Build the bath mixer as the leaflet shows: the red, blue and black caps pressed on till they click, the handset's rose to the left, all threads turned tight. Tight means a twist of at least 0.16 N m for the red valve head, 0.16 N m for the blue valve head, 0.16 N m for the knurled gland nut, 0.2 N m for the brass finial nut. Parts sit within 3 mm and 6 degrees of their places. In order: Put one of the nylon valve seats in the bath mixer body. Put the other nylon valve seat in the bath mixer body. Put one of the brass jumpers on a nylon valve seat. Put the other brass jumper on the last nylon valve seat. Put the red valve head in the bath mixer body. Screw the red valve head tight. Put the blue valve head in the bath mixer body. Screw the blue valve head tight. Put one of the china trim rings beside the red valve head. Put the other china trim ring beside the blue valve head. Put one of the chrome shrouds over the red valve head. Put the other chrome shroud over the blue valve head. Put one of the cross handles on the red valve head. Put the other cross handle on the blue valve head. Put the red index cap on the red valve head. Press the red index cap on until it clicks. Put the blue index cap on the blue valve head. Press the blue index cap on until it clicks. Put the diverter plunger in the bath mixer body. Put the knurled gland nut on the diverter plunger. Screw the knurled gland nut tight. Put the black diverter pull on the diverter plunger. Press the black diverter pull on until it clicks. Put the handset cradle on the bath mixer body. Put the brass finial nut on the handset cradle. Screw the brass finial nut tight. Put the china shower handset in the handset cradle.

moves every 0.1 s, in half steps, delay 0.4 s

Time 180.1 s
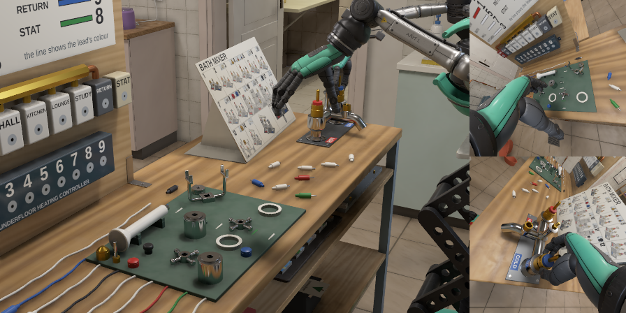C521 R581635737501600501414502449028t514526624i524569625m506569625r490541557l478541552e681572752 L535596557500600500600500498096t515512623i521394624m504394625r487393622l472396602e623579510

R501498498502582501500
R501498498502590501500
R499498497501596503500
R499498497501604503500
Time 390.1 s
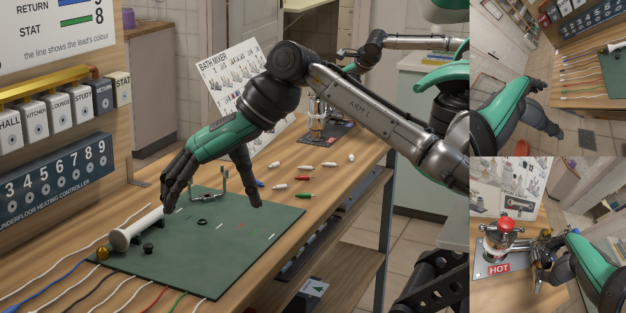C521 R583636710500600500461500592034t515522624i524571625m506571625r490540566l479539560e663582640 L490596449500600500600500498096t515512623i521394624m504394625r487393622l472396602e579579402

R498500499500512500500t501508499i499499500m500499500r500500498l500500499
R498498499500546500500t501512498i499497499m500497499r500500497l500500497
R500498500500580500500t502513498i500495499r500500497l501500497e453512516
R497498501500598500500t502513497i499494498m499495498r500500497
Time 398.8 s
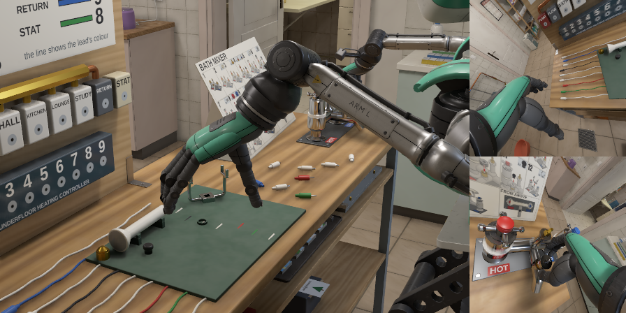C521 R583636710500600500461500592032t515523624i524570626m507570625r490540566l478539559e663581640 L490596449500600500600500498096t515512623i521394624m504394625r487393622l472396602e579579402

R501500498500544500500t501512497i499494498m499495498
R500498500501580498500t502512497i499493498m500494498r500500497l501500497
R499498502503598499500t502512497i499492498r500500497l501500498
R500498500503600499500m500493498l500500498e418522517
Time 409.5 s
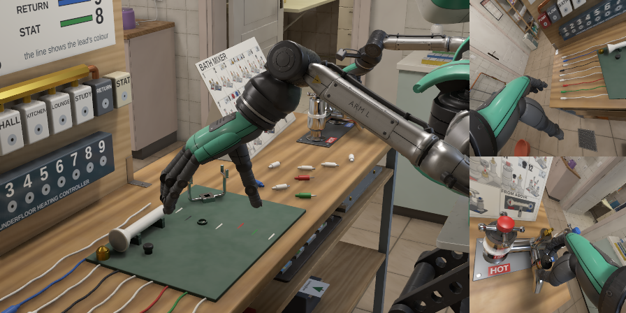C521 R583637710499600500461500592030t515523624i523568626m506569625r490540566l478539560e663582640 L490596449500600500600500498096t515512623i521394624m504394625r487393622l472396602e579579402

R501500498498546499500t501515497i499494498m500496498r500500497
R500500500500580500500m500495498r500500497l501500497
R498498499503596499500t502514497i499492498m500493498r500500497e433524516
R497498501503600499500r500500497l501500497
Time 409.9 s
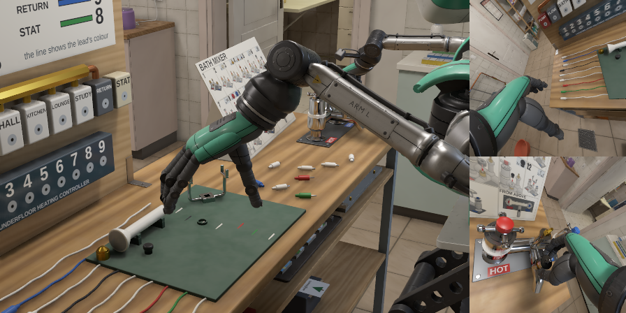C521 R583637710500600500466500594028t515524624i524567625m506567625r490540565l479539559e662582641 L490596449500600500600500498096t515512623i521394624m504394625r487393622l472396602e579579402

R497498501501602498500r500500497
R500498500501602498500r500500497l500500498e394520507
R498498499501602498500t504514496r500501497l500500498
R498498499501594498500
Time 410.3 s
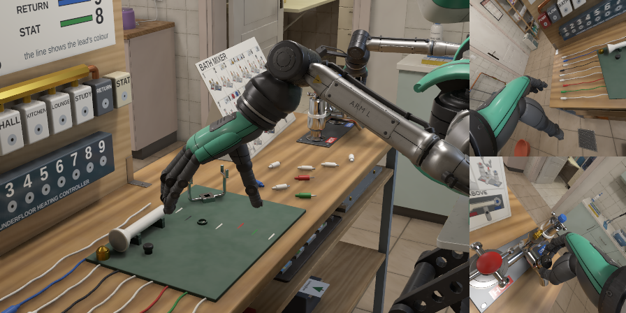C521 R583637710499600500530500595025t514526624i524566625m506567625r490540561l479539556e650587643 L490596449500600500600500498096t515512623i521394624m504394625r487393622l472396602e579579402

R499498497501560498500l500501498
Rr499501499
hold
hold
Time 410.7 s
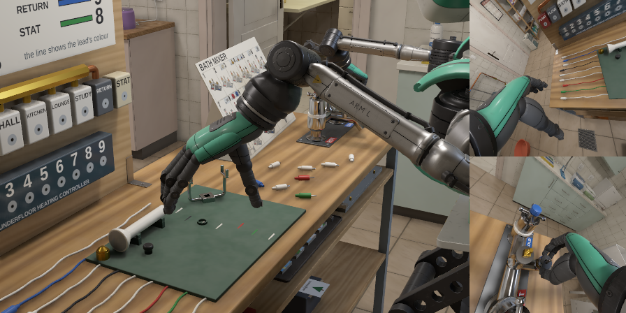C521 R583637710500600500589501546025t514526624i524566625m506567625r491541558l479539553e627590643 L490596449500600500600500498096t515512623i521394624m504394625r487393622l472396602e579579402

Rt502507499i499496499m500497499
R497498501500498500500t499500500i500499500m500500501
R499498502500496500500t500499500i500501500m500501500
R500500500500486500500t500499500i500502500m500501500
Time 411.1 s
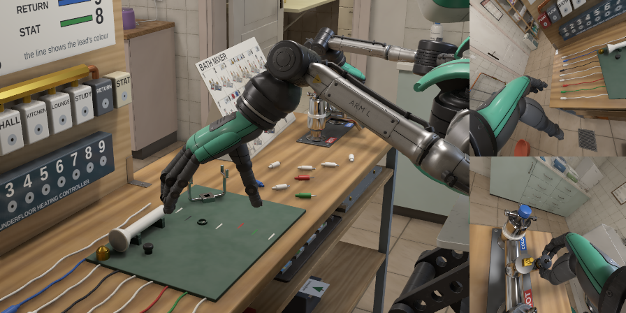C521 R583637710500600500591500542026t515526624i524566625m506567625r490541557l479540552e624590643 L490596449500600500600500498096t515512623i521394624m504394625r487393622l472396602e579579402

R500502500499454502500t500498500i500502500m500502499
R500500500497420501500t500497500i500502500m500503500
R502500501497402501500t500497500i500503500m500503500
R502500501499400502500i500504500r500499502l500500501
R501500498499400502500r500500502l500499503
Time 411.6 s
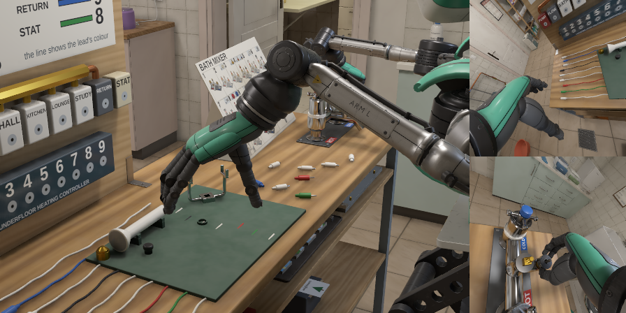C521 R583637710500600500586500551029t515524624i524569626m506569625r490541557l479540552e629591644 L490596449500600500600500498096t515512623i521394624m504394625r487393622l472396602e579579402

R501500498499400502500m500501500r500499506
R500500500499400502500i499500500l501499505
R502498501499408502500t501499500r500500504
R501496503501442503500r500500502l500500503
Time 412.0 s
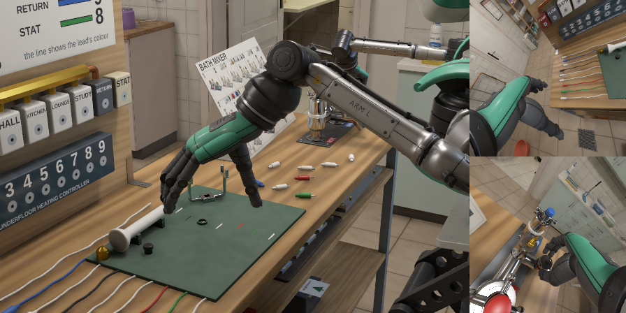C521 R583637710500600500532500595036t514521624i524573626m506572625r490541558l478540552e651587643 L490596449500600500600500498096t515512623i521394624m504394625r487393622l472396602e579579402

R501498503r500500502l500500502
R501500503499496502500r500500502
R500500500
hold
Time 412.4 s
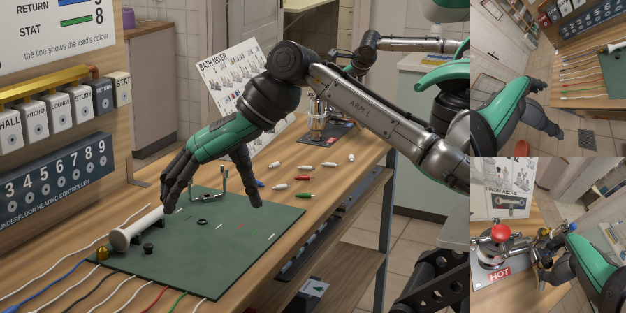C521 R583637710501600500465500594037t515521624i524573626m506573625r490540564l479539558e663582640 L490596449500600500600500498096t515512623i521394624m504394625r487393622l472396602e579579402

Rt500502500i500496500m500497500
R502500501500502500500t500505500i500494500m500495500
Ri500494500m500495500
Rt500504500i500495500m500495500
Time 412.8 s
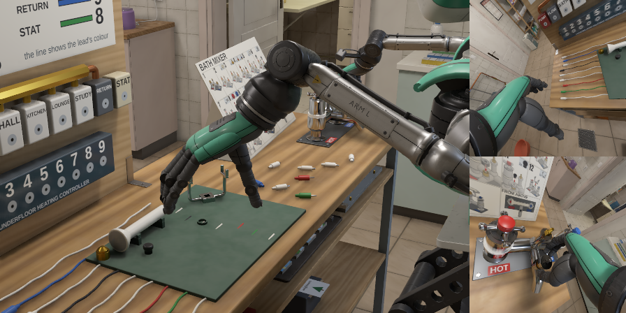C521 R583637710500600500461500592037t515521624i523573626m506573625r490540566l478539559e663582640 L490596449500600500600500498096t515512623i521394624m504394625r487393622l472396602e579579402

R498500499500502500500t500502499i500498499m500499499
R498500499500504500500t500507498i500496498m500497498r500500498l500501499
R498500499500512500500t501513497i499494498m500495498r500500497l501500497
R498498499500546500500t502514497i499493498m500494498r500500497l501501497
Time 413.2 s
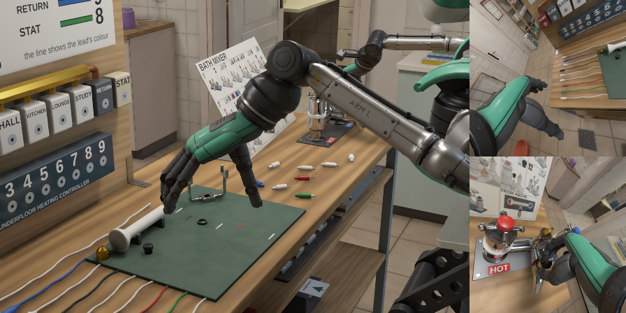C521 R583637710500600500461500592029t515524624i524568626m506568626r490540566l479539559e663582640 L490596449500600500600500498096t515512623i521394624m504394625r487393622l472396602e579579402

R500498500500582500500r500500497e454520514
R497498501500598500500r500500497l501501498
R497498501501600498500i499493498l500500498
R497498501501602498500r500500497l500500498e402524513
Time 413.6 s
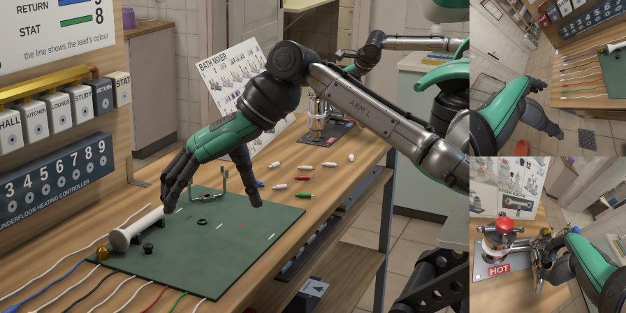C521 R583637710500600500470500595027t514525624i524566625m506567625r490540564l479539557e661583641 L490596449500600500600500498096t515512623i521394624m504394625r487393622l472396602e579579402

R497496501501602498500
R498496499501600498500t504513497i499493499r500501497l500501498
R498496499501594498500
R499496497501560498500
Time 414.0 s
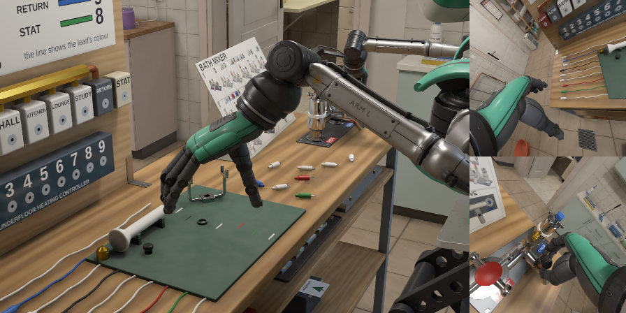C521 R583637710499600499539501592026t514525624i524566625m506567625r490540560l479540555e645589644 L490596449500600500600500498096t515512623i521394624m504394625r487393622l472396602e579579402

R499498497501522498500r500501499l500501498
R500498500
hold
Rt503509498i499494498m500496499r500501499
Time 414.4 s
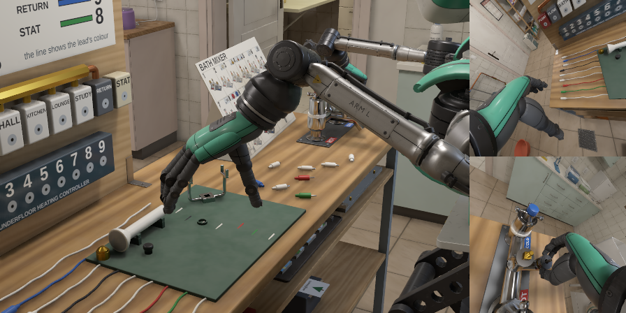C521 R583637710499600500589501546026t514526624i524566626m506567625r490541557l478541552e624591643 L490596449500600500600500498096t515512623i521394624m504394625r487393622l472396602e579579402

Rt501503500i500498500m500499500r499500500
Rt500499500i500501500m500501500r500499500l500500501
R500498500500496500500t500499500i500501500m500501500
R500500500500486500500t500498500i500502500m500502500
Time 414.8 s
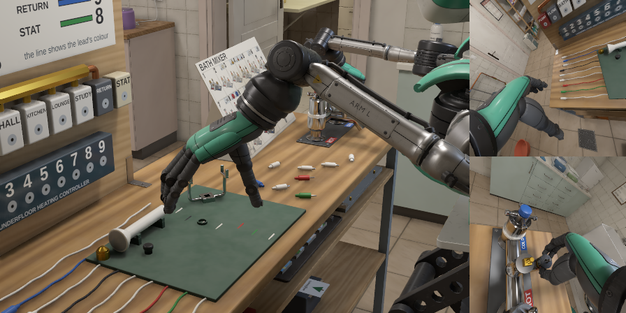C521 R583637710500600500591500542027t515525624i524567626m507568625r490542556l478542551e623591643 L490596449500600500600500498096t515512623i521394624m504394625r487393622l472396602e579579402

R499502502499452502500t500498500i500502500m500502500
R501500503499420502500t500497500i500503500m500504500e598492509
R503500499500404500500
R503500499498400499500i500503500m500501500r500499502l500500501
R501500498497400501500r500500504l501498505
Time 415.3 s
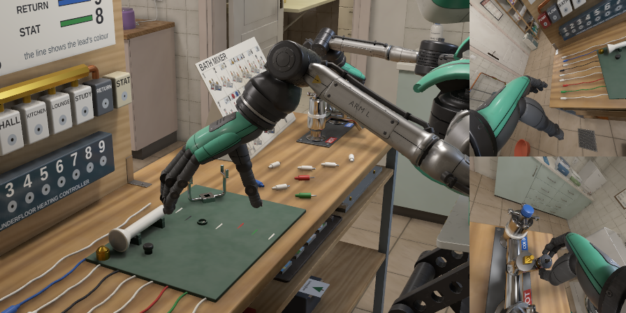C521 R582637710500600500582500557032t515523624i524570626m506571625r490541557l478542551e629591644 L490596449500600500600500498096t515512623i521394624m504394625r487393622l472396602e579579402

R500500500499400502500r500499503l501499504
R500500500499400502500r500500506
R502498501499406502500m500501500l501498503
R502496501499442504500t500499500i499500499r500500504
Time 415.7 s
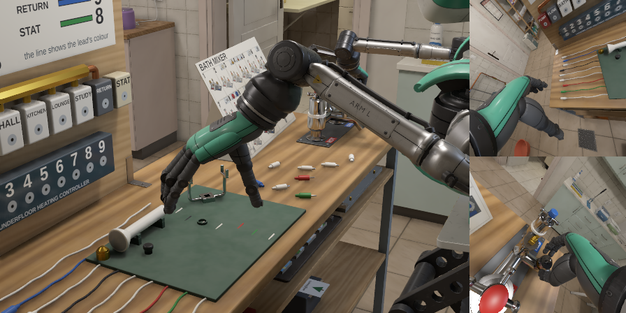C521 R583637710501600500523500597036t515521624i524573626m506573625r490541559l478541553e651587643 L490596449500600500600500498096t515512623i521394624m504394625r487393622l472396602e579579402

R501496503500480504500l500499503
Rr500500501
R500500500500500500500
hold
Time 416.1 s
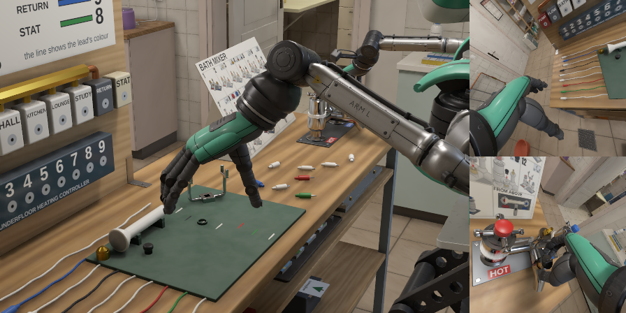C521 R583637710501600500462500593037t515521624i524573626m506573625r490540565l479539558e663582641 L490596449500600500600500498096t515512623i521394624m504394625r487393622l472396602e579579402

R500500500t500502500i500498500m500498500
Rt500505500i500496500m500495500
hold
R500500500498502499500t500504500i500496500m500495500
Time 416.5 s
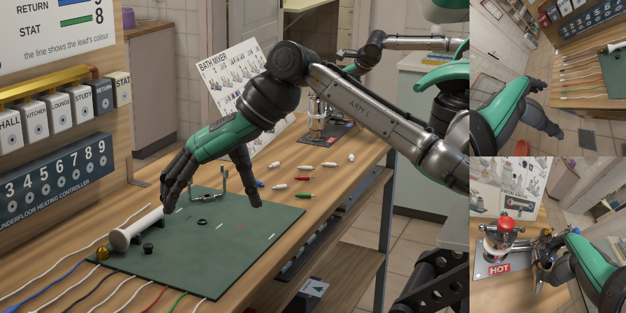C521 R583637710500600500461500592036t515521624i523572625m506572625r490540566l479539559e663582640 L490596449500600500600500498096t515512623i521394624m504394625r487393622l472396602e579579402

Rt500499500i500497500m500496500
R500500500500504500500i500497500m499500500
R500502500500512500500t501503499i500501500m500499499
R500502500500546500500t501509499i500499500m500496499r500500499l500500499
R500500500501580498500t501511498i500497499m500495498r500500497l501500497
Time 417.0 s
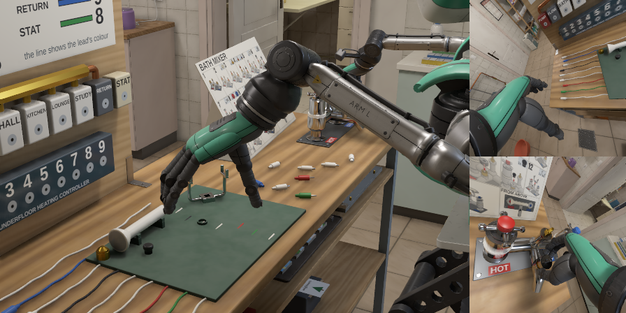C521 R583637710500600499462501593030t515523624i523568625m506568626r490540566l479539559e663582640 L490596449500600500600500498096t515512623i521394624m504394625r487393622l472396602e579579402

R498498499501596498500t501510498i499495499e433522516
R497498501503602499500t502510498i499494499m500494498r500500497l501501497
R499496502503602499500t502512497m500493498r500500497
R500498500501602498500l500500498
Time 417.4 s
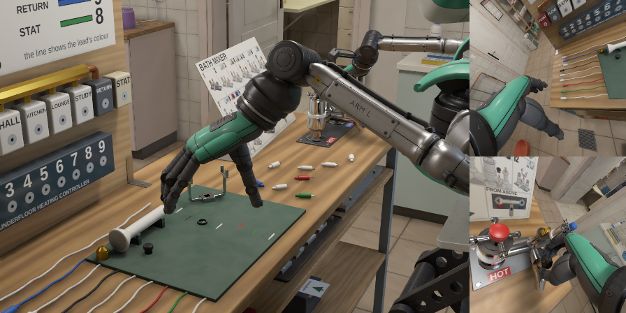C521 R583637710500600499493501600027t514525624i524568625m506567625r490540564l479539558e658585642 L491596449500600500600500498096t515512623i521394624m504394625r487393622l472396602e579579402

R500498500501602496500t503513497r500500497l500500498
R498498499501594496500l500500498
R499498497501560498500i499494498r500501497l500501498
hold
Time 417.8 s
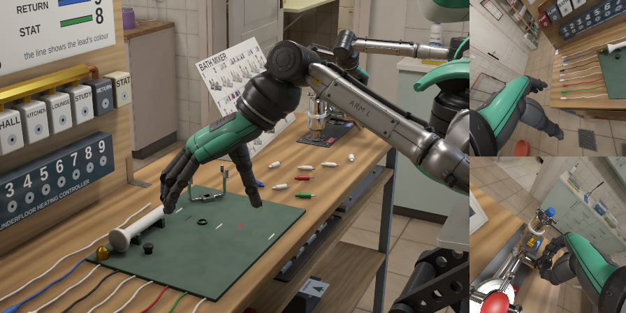C521 R583637710499600499570501571026t514526624i523567625m506567625r491540560l479539555e639590644 L490596449500600500600500498096t515512623i521394624m504394625r487393622l472396602e579579402

hold
Rt502507499i499496499m499495498r499501499l500501499
hold
Rr499501499l500501499
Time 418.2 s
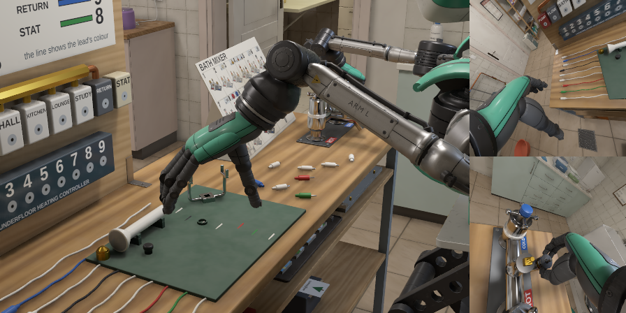C521 R583637710500600499591500542026t514526624i523568625m506567625r491541557l479540552e624591643 L490596449500600500600500498096t515512623i521394624m504394625r487393622l472396602e579579402

R498496499r500501499
R497496501
hold
Rt502510497i500494498m500494498r500501500
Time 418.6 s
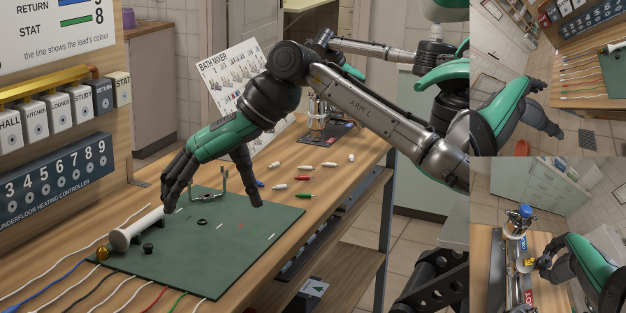C521 R583637710500600500590500543027t515526624i523568625m506567625r490542556l478542551e623591643 L490596449500600500600500498096t515512623i521394624m504394625r487393622l472396602e579579402

Rt502511497
Rt501512497m500493498
Rt501506499i499497500m500496499
Rt500499500i499500500m500499500
R500498500500498500500i500501500m500501500
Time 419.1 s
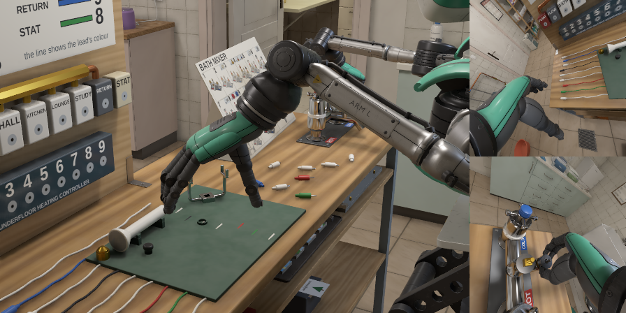C521 R583637710500600500591500543026t515526624i523567625m505568625r490543556l478542551e623591643 L490596449500600500600500498096t515512623i521394624m504394625r487393622l472396602e579579402

R500500500500494500500t500498500i500502500m500502499
R500500500500470500500t500498500i500502500m500502499
R500500500500434500500t500497500i500503500m500502500e581490513
R503502499498410499500t500497500m500502500
R503502499497402501500i500501500
R503500499497400501500t500498500r500498503l500499503
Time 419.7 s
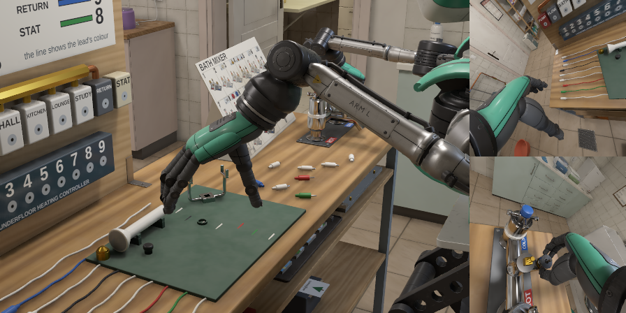C521 R582637710500600500582500557031t515524624i523570625m505571625r490543556l478542551e626591643 L490596449500600500600500498096t515512623i521394624m504394625r487393622l472396602e579579402

R503498499499400502500i500501500m501501500r500499504
R500498500499400502500r500498505l501498506
R500498500497398501500r500499503l500499503
R502498501499422504500l500500503
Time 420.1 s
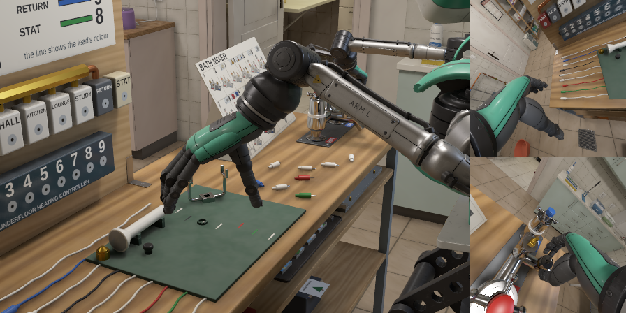C521 R583637710501600499523500597035t515521624i523572625m505572625r490542558l478541553e648587644 L490596449500600500600500498096t515512623i521394624m504394625r487393622l472396602e579579402

R503498503500462504500r500500502l500500502
hold
Rr500500502
Rr500500502l501500501
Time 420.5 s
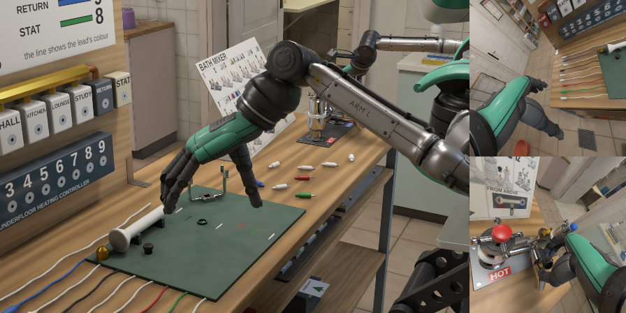C521 R583637710501600499462501593037t515521624i523572625m506573625r490541562l478540557e662582641 L490596449500600500600500498096t515512623i521394624m504394625r487393622l472396602e579579402

Rr500500502
Rr500500502
hold
Rl500499501
R500502500
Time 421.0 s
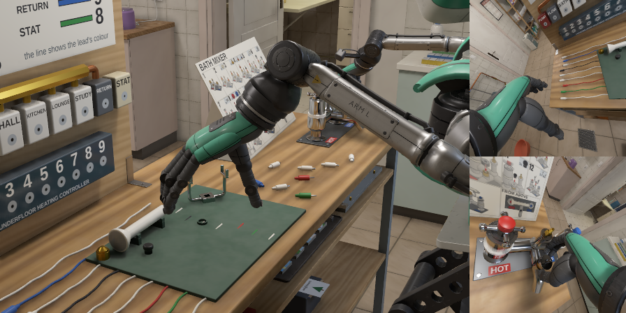C521 R583637710500600500461500592037t515521624i523572625m506573625r490541566l479540559e663582640 L490596449500600500600500498096t515512623i521394624m504394625r487393622l472396602e579579402

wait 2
R501498498t500502500i500499500m500498500
Rt500504500i500497500m500495500
R500498500500502500500
R500498500t500504500i500497500m500495500
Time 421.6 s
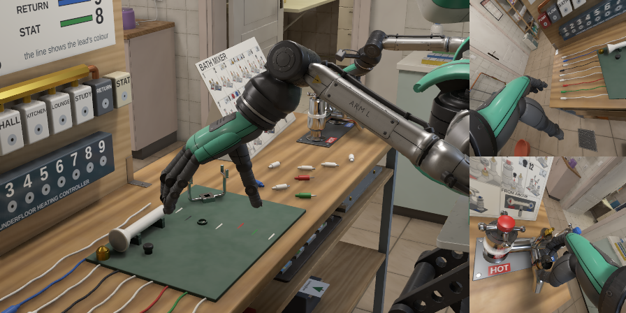C521 R583637710500600500461500592036t515521624i523572625m506572625r490541566l479539560e663582640 L490596449500600500600500498096t515512623i521394624m504394625r487393622l472396602e579579402

R500498500500504500500t500499500i500497500m500496500
R500498500500512500500i500497500m500501500
R500498500500546500500i500497500
R500498500501580498500t501503500i500501500m500498499
R500498500503596499500t501508499i500499500m500494499r500500498l500501498
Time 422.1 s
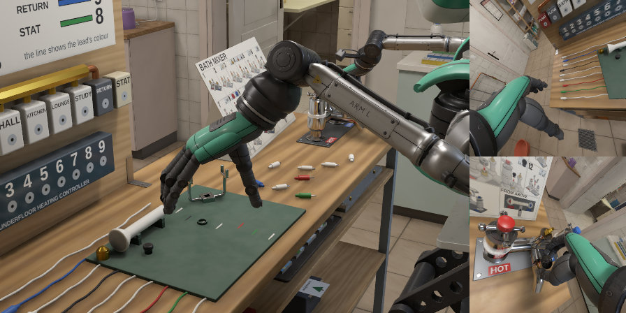C521 R583637710500600500463500593029t515524624i523568625m506568626r490541566l479539560e663582640 L490596449500600500600500498096t515512623i521394624m504394625r487393622l472396602e579579402

R498498499503600499500t501512498i499496499m500492498r500500497l501500497e419528515
R497498501501602498500t502514497i499494499l501500497
R497498501501602498500t502514497i499494499m499492498r500500497l501500497
R498498499501602498500t503515497r500500497e386512500
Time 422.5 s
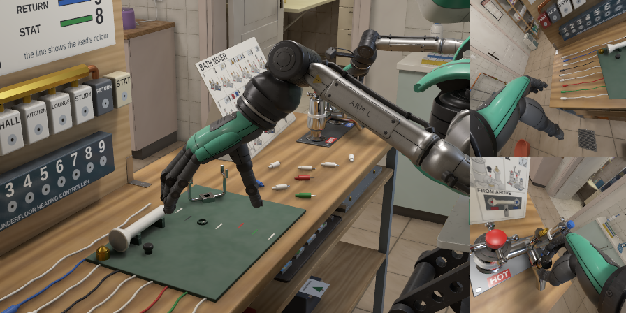C521 R583637710500600500511501599028t514524624i524568625m507567625r490541566l479539559e655586643 L490596449500600500600500498096t515512623i521394624m504394625r487393622l472396602e579579402

R498498499501594498500r500500497l500500498
R498498499501558498500r500500497l500500498
R500498500501522498500
R500500500t503513497i500494498m500492497r500501497l500501498
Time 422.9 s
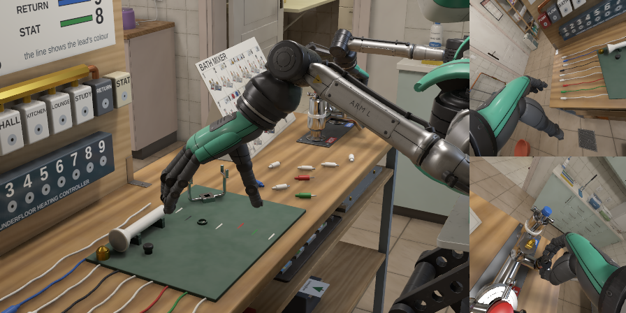C521 R583637710499600500576501565025t514525624i523566625m506566625r490540562l479539556e633590644 L490596449500600500600500498096t515512623i521394624m504394625r487393622l472396602e579579402

hold
Rt502510498i500495499m500494498
Rt500503499i499499500m500498499r500499501l500500501
R500500500500498500500t500499500i499501500m500501500l500499501
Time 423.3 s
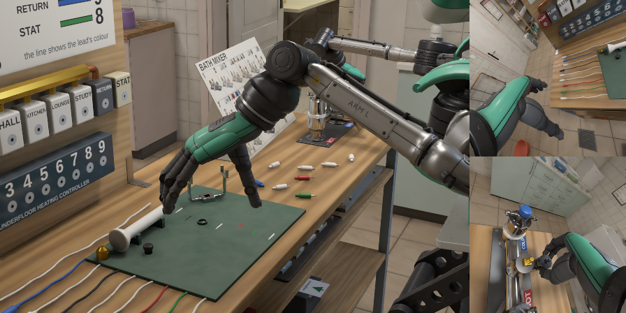C521 R583637710500600500591500542025t514526624i523567625m506566626r491540559l479540553e623590643 L490596449500600500600500498096t515512623i521394624m504394625r487393622l472396602e579579402

R500500500500494500500t500499500i499501500m500501500
R500500500499486502500t500498500i500502500m500502500
R499500502499454502500t500498500i500502500m500502500
R499500502498420499500t500495500i500505500m500506500r500500501l500500501
R502500501498404499500t501497500i500504500m500505499r500500503l500500502
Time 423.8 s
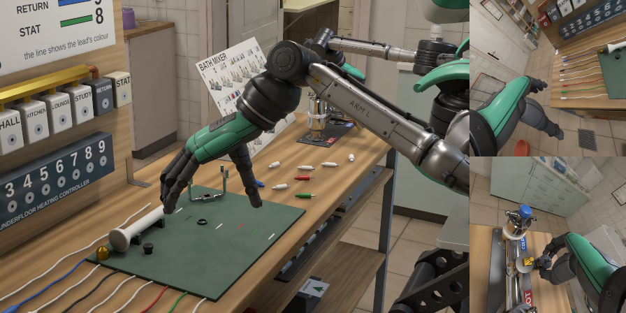C521 R583637710501600500590499544029t514524624i523568625m506568626r491540559l478539553e624591643 L490596449500600500600500498096t515512623i521394624m504394625r487393622l472396602e579579402

R503500499499400502500i501502500r500500503
R503500499499400502500m500500499l501500502
R501500498497400501500m500499500r500500502
R500500500497400501500l500500502
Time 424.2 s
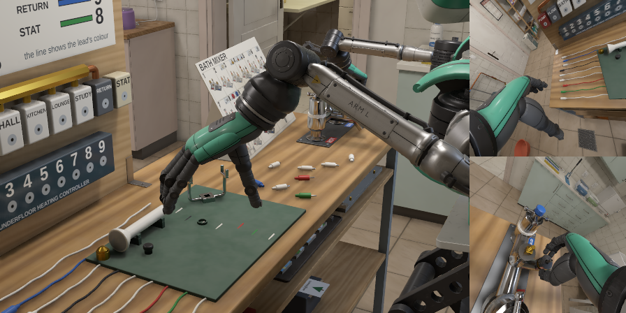C521 R583637710501600500549500587038t514521624i523573625m506574625r491540561l478539555e640590644 L490596449500600500600500498096t515512623i521394624m504394625r487393622l472396602e579579402

R502498501499406502500r499500502l500500502
R501496503501442503500r499500502
R501498503501480503500r500500502l500500502
Rr500500502
